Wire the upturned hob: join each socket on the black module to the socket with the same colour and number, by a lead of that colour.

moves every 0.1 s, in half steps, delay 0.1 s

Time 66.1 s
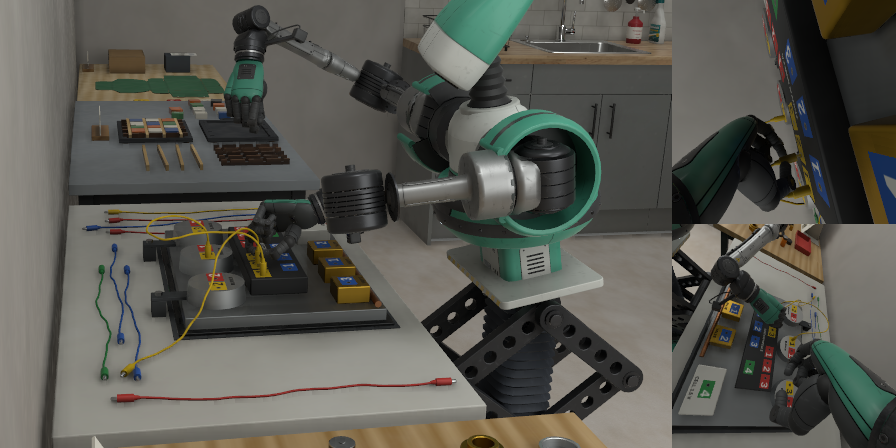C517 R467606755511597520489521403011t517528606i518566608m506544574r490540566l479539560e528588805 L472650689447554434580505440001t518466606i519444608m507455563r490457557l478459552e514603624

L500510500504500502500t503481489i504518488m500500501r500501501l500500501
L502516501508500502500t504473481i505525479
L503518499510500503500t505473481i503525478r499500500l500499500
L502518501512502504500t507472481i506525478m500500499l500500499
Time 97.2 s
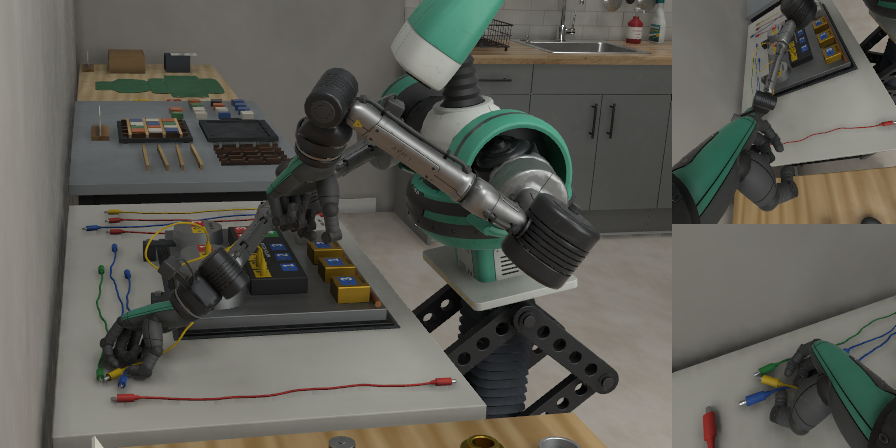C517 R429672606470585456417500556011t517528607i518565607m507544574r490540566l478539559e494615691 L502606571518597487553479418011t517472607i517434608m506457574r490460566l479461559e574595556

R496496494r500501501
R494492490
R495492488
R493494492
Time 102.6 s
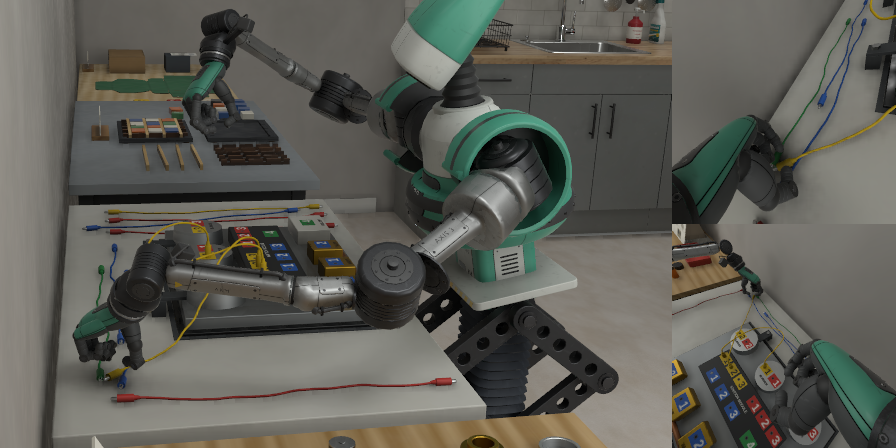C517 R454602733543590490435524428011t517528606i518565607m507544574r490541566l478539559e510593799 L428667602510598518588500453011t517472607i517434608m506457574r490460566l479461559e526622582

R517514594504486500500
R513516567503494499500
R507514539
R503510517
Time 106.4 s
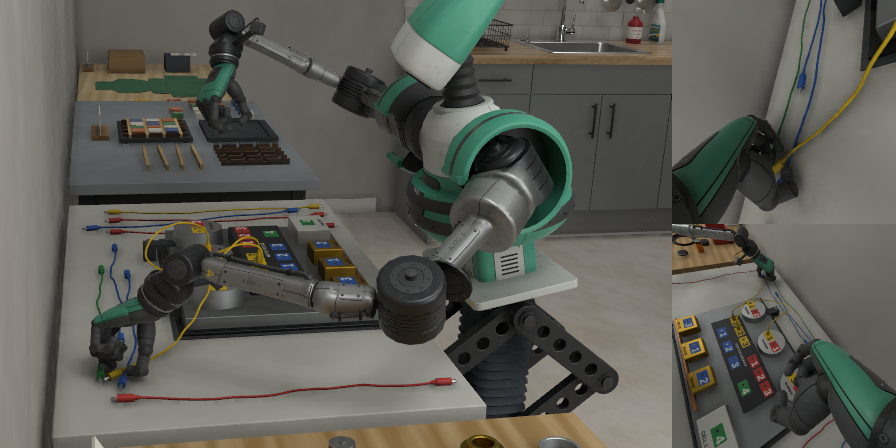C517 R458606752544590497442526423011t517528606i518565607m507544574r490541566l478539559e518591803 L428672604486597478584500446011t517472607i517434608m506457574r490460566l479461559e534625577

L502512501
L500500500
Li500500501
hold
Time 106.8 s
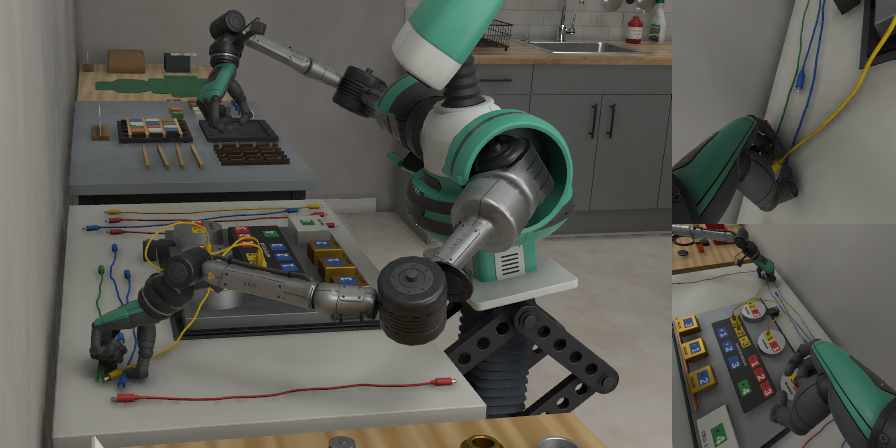C517 R458606752544590497442526423011t517528606i518565607m507544574r490541566l478539559e518591803 L428672604486597478584500446011t517472606i517434607m506457574r490460566l479461559e534625577

hold
L503500499
hold
L501500498
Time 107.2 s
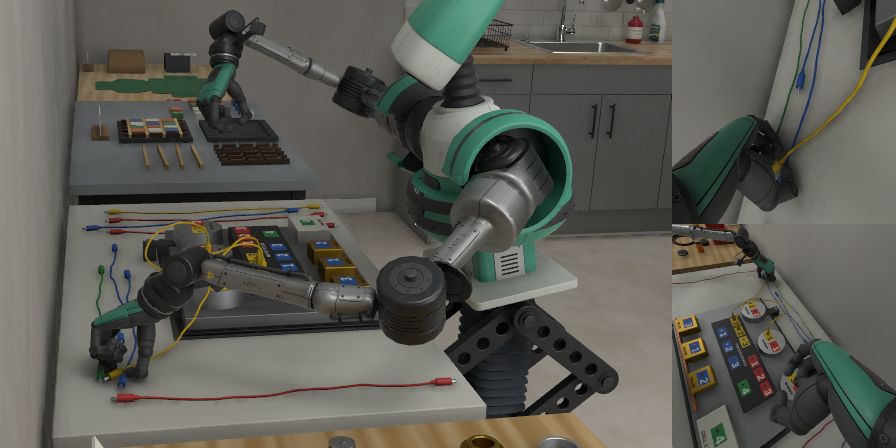C517 R458606752544590497442526423011t517528606i518565607m507544574r490541566l478539559e518591803 L428672604486597478584500446011t517472607i518434608m506456574r490460566l479461559e534625577

L497494496
L496490491
L494492490
L495498493
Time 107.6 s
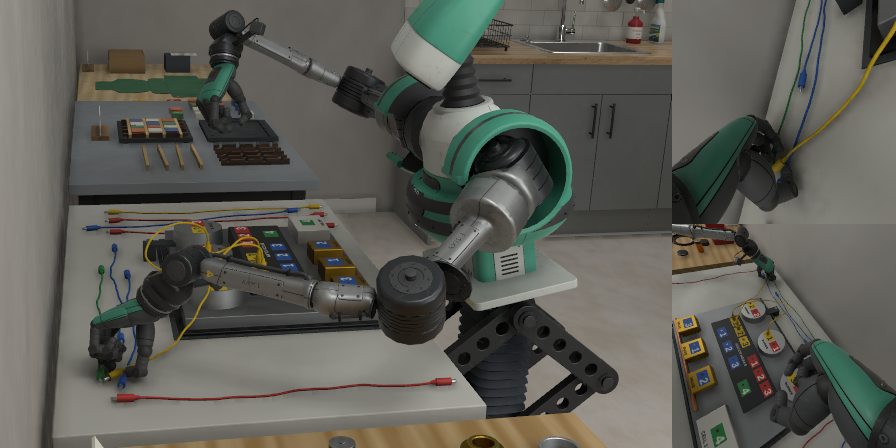C517 R458606752544590497442526423011t517528606i518565607m507544574r490541566l478539559e518591803 L427671603486597478584500447011t517472607i518434608m506456574r490460566l479461559e534624577

L497504496
L498508499t500497500i500504500
L500508500t500495500i500505500
Li500505500
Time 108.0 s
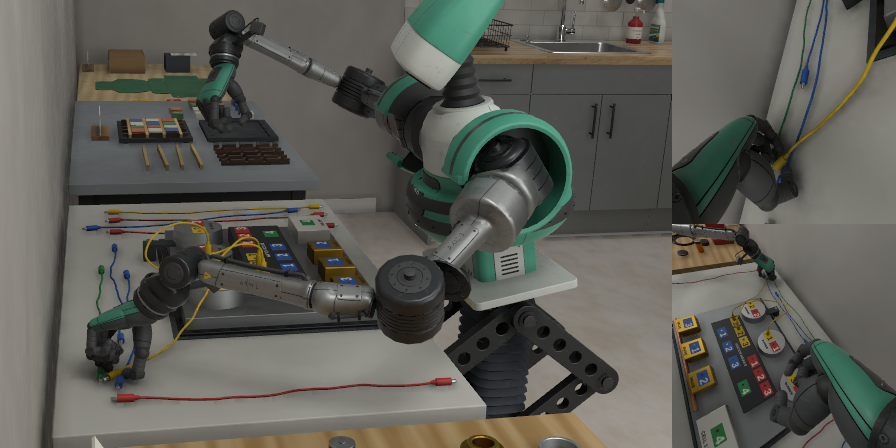C517 R458606752544590497442526423011t517528606i518565607m507544574r490541566l478539559e518591803 L427672602486597478584500446010t517470607i518436608m506456574r490460566l479461559e533625577

Li501505500
Li501505500
Lt500498500i500503500
Lt500497500i499499500
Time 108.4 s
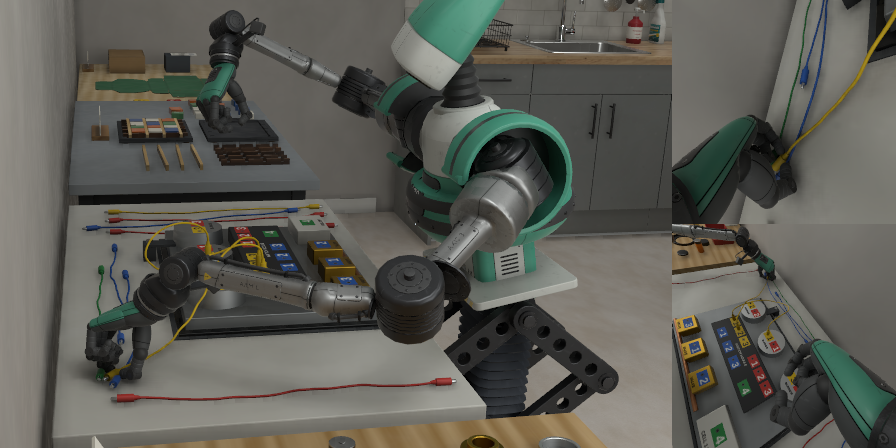C517 R458606752544590497442526423011t517528606i518565607m507544574r490541566l478539559e518591803 L427672602486597478584500446004t517467607i518440608m506456574r490460566l479461559e533625577

hold
Lt500496499i500499500
hold
hold
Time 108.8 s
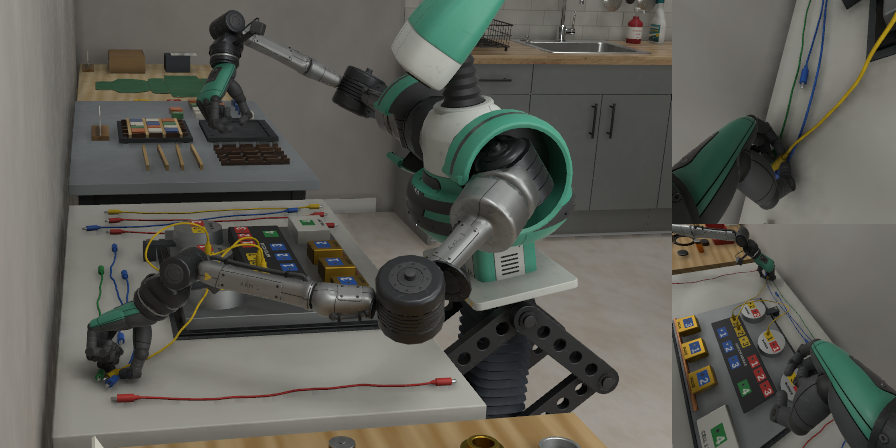C517 R458606752544590497442526423011t517528606i518565607m507544574r490541566l478539559e518591803 L427672602486597478584500446002t517465607i518439608m506456574r490460566l479461559e533625577

Lt500497500
hold
hold
hold
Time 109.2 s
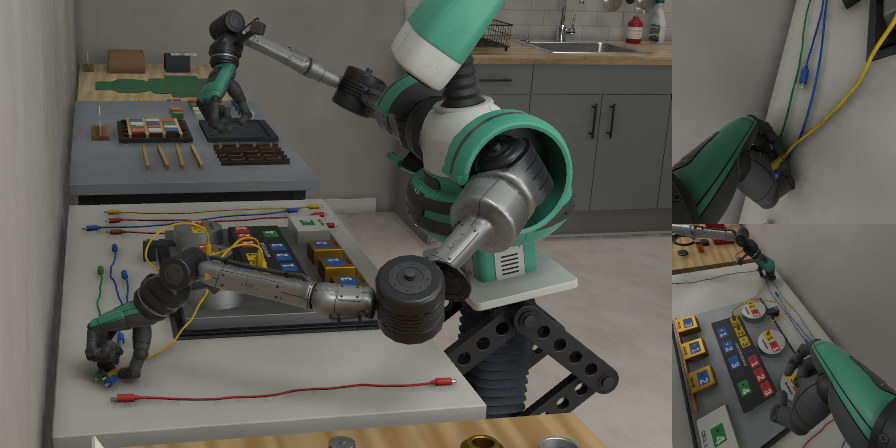C517 R458606752544590497442526423011t517528606i518565607m507544574r490541566l478539559e518591803 L427672602486597478584500447001t517464607i518439608m506456574r490460566l479461559e533625577

Lt501497499
hold
Lt501501499
Lt501498497i501504498m500500499r500500499l500500499
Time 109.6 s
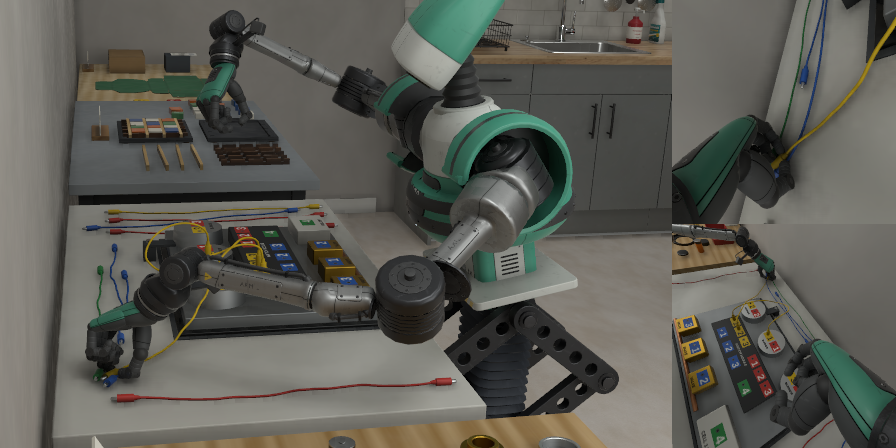C517 R458606752544590497442526423011t517528606i518565607m507544574r490541566l478539559e518591803 L427672602486597478584500446001t517463607i518439608m506456574r490460566l479461559e533625577

Lt501495496i501507497m500500497r500500497l500500497
Lt501492495i501508496
Lm500500497r500500497
Lt501494497i501506498m500500497r500500497l501499498
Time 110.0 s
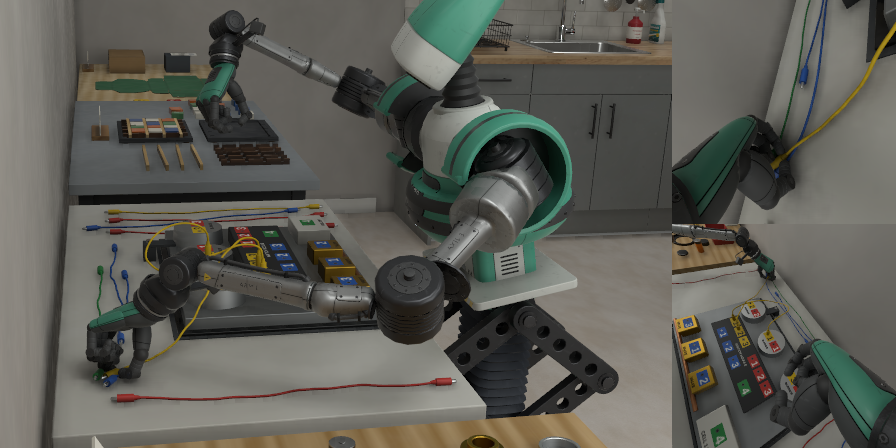C517 R458606752544590497442526423011t517528606i518565607m507544574r490541566l478539559e518591803 L427673602486597478584500446000t518464606i518441607m506456571r490460563l479461557e533625577

Lt500497498i500503499m500500497l501499498
Lt500498499i500502500m500500497r500500497l501499498
Lm500500497r500500497l500500498
Li500503499m500500497l500500498
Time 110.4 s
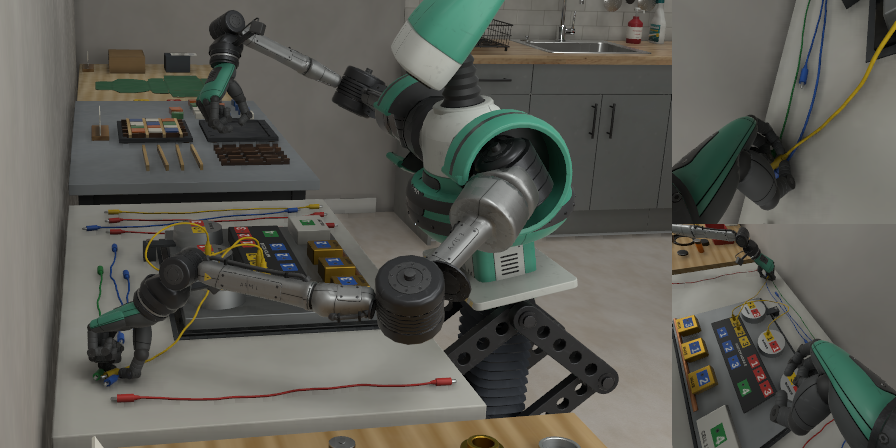C517 R458606752544590497442526423011t517528606i518565607m507544574r490541566l478539559e518591803 L427672602486597478584500446001t518464606i518441607m506456568r491460560l479460554e533625577

Lt501496498i501504499m500500497r499499498l500500498
Lm500500497l500499498
L502498501m500499498r500499499
L508486502t500494497i500505498r500499499l500499499
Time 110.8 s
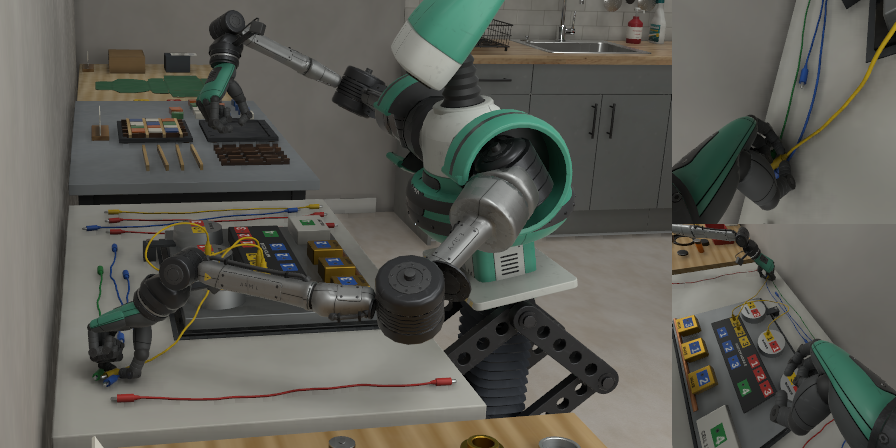C517 R458606752544590497442526423011t517528606i518565607m507544574r490541566l478539559e518591803 L427672602486597478585500447001t518464606i519441607m506456564r490459558l479459552e533625577

L520476505500498500500t500495498i500504498m500499499r500499499
L546472510500484500500t500496499i500502499
L572480517500472500500m500500501r500499499
L580496518500468500500t500495498i500503499m500500501
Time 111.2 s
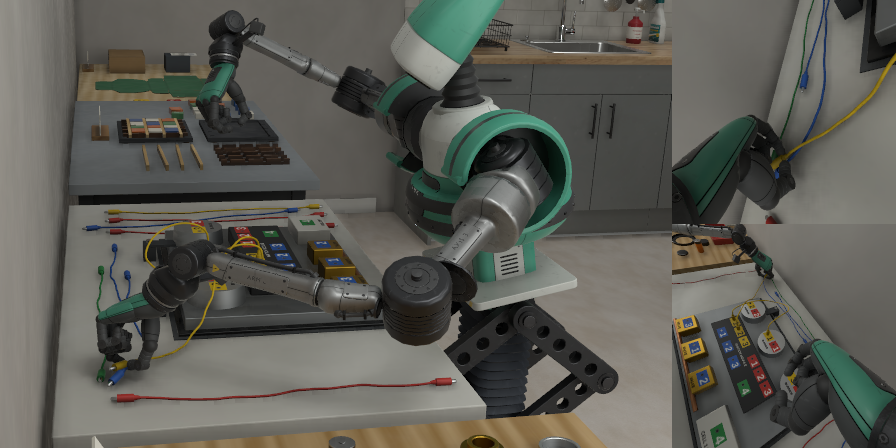C517 R457606752544590497442526423011t517528606i518565607m507544574r490541566l478539559e518591803 L434668604488597477588500453001t518464606i518441607m506455563r490458557l478459551e540624572

L570514517501470498500i501504498r500499499
L544522511501482498500t501494497i501505498m500500499
L520522505501492498500t501493496i501506497
L508514502t501492496i501507497
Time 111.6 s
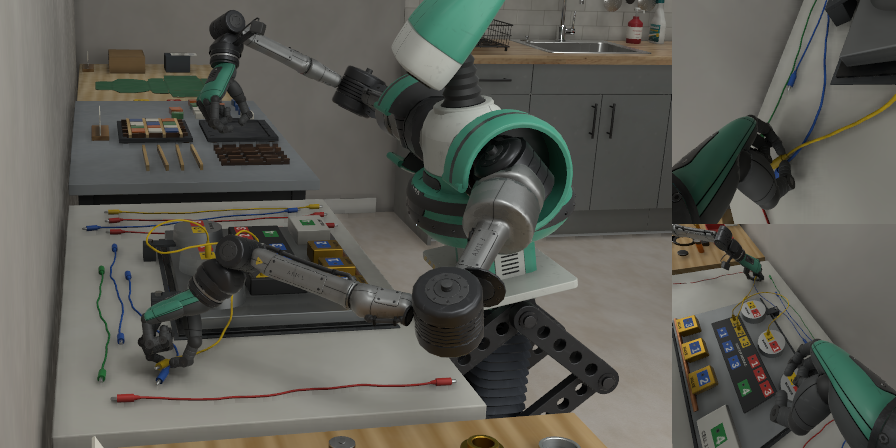C517 R458606752544590497442526423011t517528606i518565607m507544574r490541566l478539559e518591803 L446671607492597475595500469001t518464606i518441607m506455563r490457556l478459551e547627570

Lt501495497i501504498
Lt500497498i500503499
L500500500m500500501
Lr500500501
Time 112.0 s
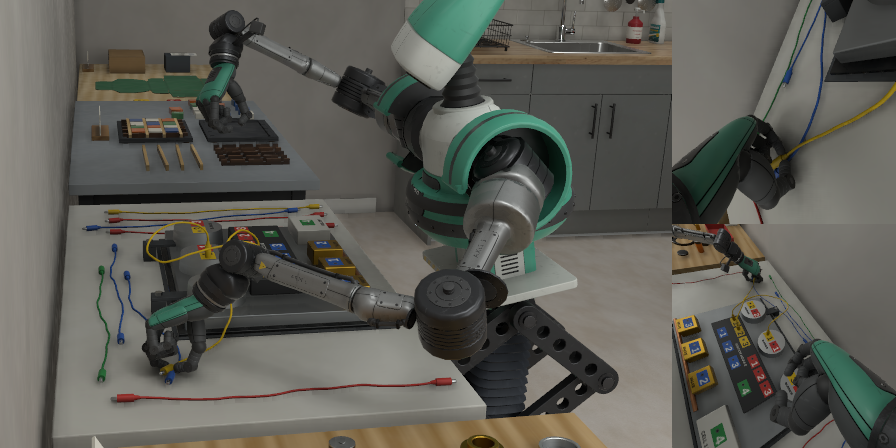C517 R458606752544590497442526423011t517528606i518565607m507544574r490541566l478539559e518591803 L447672607493597475595499469001t518464606i518441607m506455563r490457556l478459551e547627570

Ll500500501
L500500500
hold
hold
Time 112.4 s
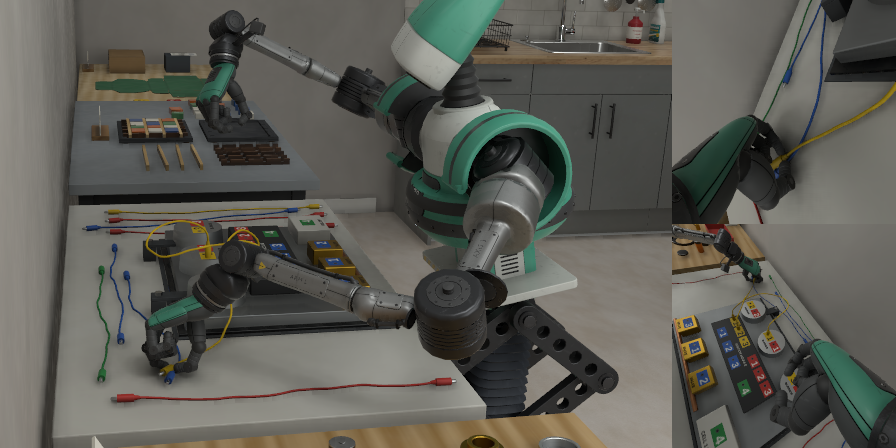C517 R458606752544590497442526423011t517528606i518565607m507544574r490541566l478539559e518591803 L447672607493597475595499469001t518464606i518441607m506455564r490458557l478458552e547627570

hold
hold
hold
L500498500m500500501
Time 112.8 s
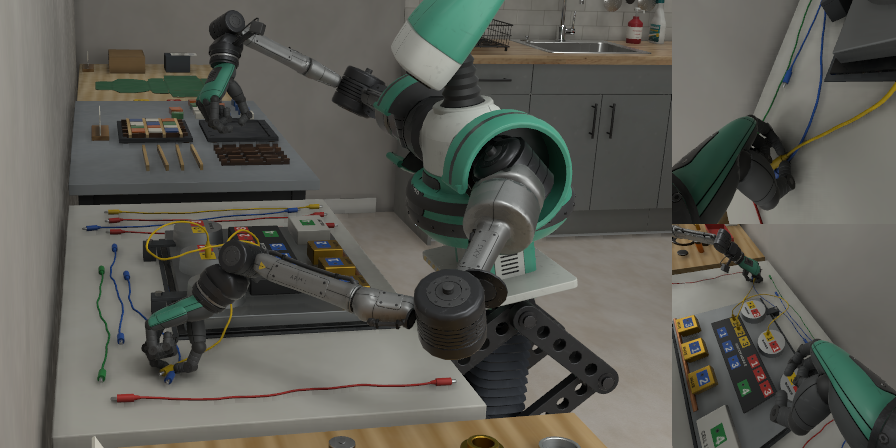C517 R458606752544590497442526423011t517528606i518565607m507544574r490541566l478539559e518591803 L447672607493597475595499469001t518464606i518441607m506455564r490458557l478458552e547627570

L500494500t500499499i500500499m500501503r500501502l501500501
L500480500t500505501i499496500m500501507r500501504l501503503
L503460499t500507501i499494500m500501508r500503506l500501504
L504426497504502497500t500508502i499494501r500501507l500502506
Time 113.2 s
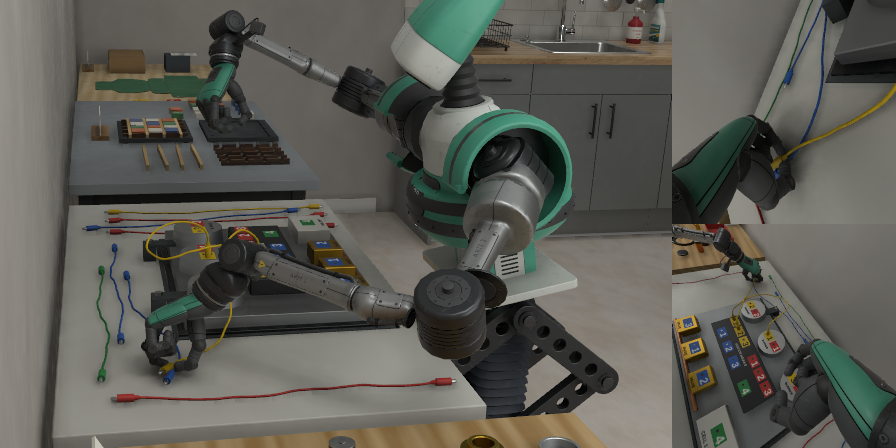C517 R458606752544590497442526423011t517528606i518565607m507544574r490541566l478539559e518591803 L447669607493597475595499469004t517466606i518439607m506456568r490459560l479460554e546626569

L506398496508504493500t500504500m500500504e487460487
L510380494515504488500i500499500r500500502e482452486
R501498498 L517374488519504485500r500500501
R500492487 L526372484521504481500
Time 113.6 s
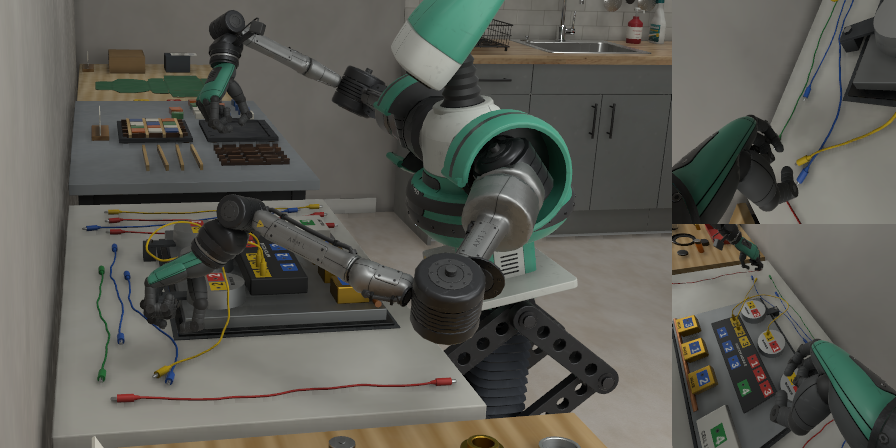C517 R458606752544590497442526423011t517528606i518565607m507544574r490541566l478539559e518591803 L448648606498599483594496467012t517472607i517434608m506457574r490460566l479461559e544617567

R499484470 L534374477520504479500
R497482440500502500500 L545380469520504479500
R494484410498506499500 L556390461522504480500
R494488389496516500500 L570404450522504480500
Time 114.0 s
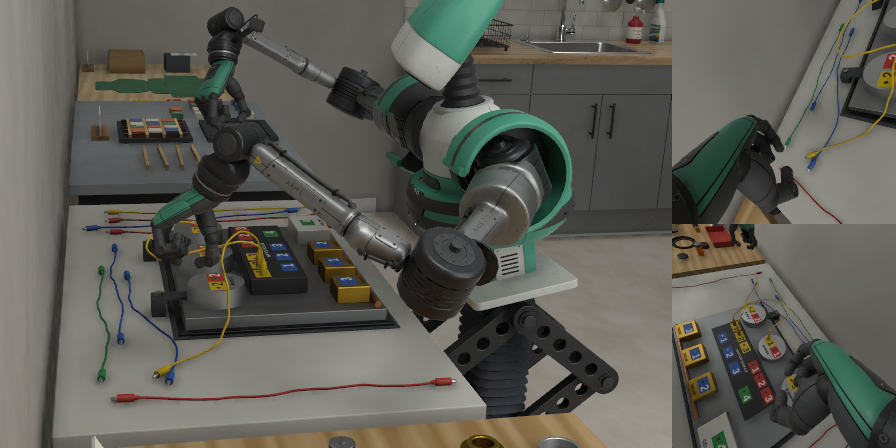C517 R457603743544590496441526423011t517528606i518565607m507544574r490541566l478539559e511593800 L457622601511599497592489463011t517472607i518434608m506457574r490460566l479461559e542608565

R494490380493524501500 L584418441520504479500
R495494377493528501500 L593434435520502479500
R495498377492530503500 L601452430520502479500e563476474
R494504376492532503500e457502465 L607474426518500478500e579478473
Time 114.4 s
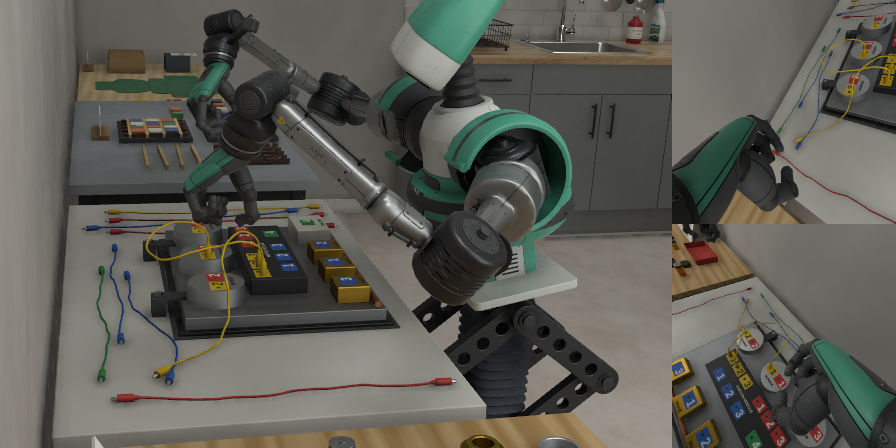C517 R455602717542589486429523434011t517528606i518565607m507544574r490541566l478539559e501595793 L475605590525596512589482459011t517472607i518434608m506457574r490460566l479461559e552602560

R494506376490532502500 L607490426518500478500
R495508377492530503500 L596504434514500482500
R493512377492530503500 L579512446507500490500
R493516377492532503500 L552520464503500495500
